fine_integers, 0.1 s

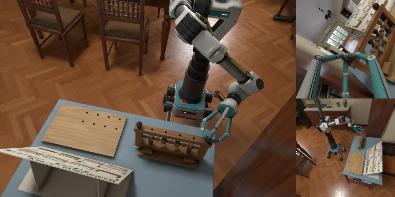R 735 5 988, 90 -44 -8, -10 -3 -99, 19, tips 0 -14 199, 14 7 199, -15 8 198. Base. Camera 1220 -183 1758, -63 -8 -77, -18 98 5
73476,495,98825,-10750,15854,-15329,1860,0,-1410,19891,1404,695,19862,-1525,826,19840,0,0,0

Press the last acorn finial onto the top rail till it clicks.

73471,468,97696,-10772,15876,-15310,1496,0,826,18995,-1844,-612,18361,1726,-529,18443,-10,3,-2
